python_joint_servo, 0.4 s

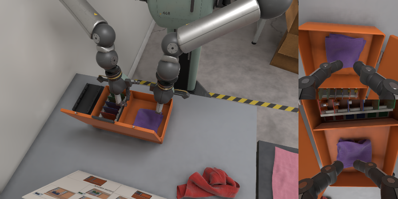R joints 120 32 -120 105 -61 19 -17, 548 -136 168, 8 14 -99, -100 1 -8, 14, tips 0 -17 145, 23 103 129, 0 15 146, -23 102 129. L joints 120 15 -120 98 -55 23 -5, 547 18 168, 7 -14 -99, 100 0 7, 15, tips 0 17 145, 23 -103 129, 0 -16 147, -23 -102 129. Torso joints 670. Base. Camera 967 163 896, -51 -23 -83, -29 95 -9
right.servo_j([2.102, 0.565, -2.101, 1.839, -1.059, 0.330, -0.292])
right.gripper.move(0.014)
right.move_thumb(0.000, -0.017, 0.145)
right.move_index(0.023, 0.103, 0.129)
right.move_middle(0.000, 0.015, 0.146)
right.move_ring(-0.023, 0.102, 0.129)
left.servo_j([2.103, 0.257, -2.098, 1.716, -0.959, 0.400, -0.079])
left.gripper.move(0.015)
left.move_thumb(0.000, 0.017, 0.145)
left.move_index(0.023, -0.103, 0.129)
left.move_middle(0.000, -0.016, 0.147)
left.move_ring(-0.023, -0.102, 0.129)
torso.move(0.670)
base.move(0.000, 0.000, 0.000)

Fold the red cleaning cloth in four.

right.servo_j([2.103, 0.554, -2.096, 1.840, -1.062, 0.329, -0.280])
right.gripper.move(0.015)
right.move_middle(0.000, 0.016, 0.147)
left.servo_j([2.105, 0.271, -2.099, 1.728, -0.956, 0.395, -0.081])
left.move_thumb(0.000, 0.018, 0.145)
left.move_ring(-0.023, -0.102, 0.130)
base.move(-0.008, 0.038, 0.000)
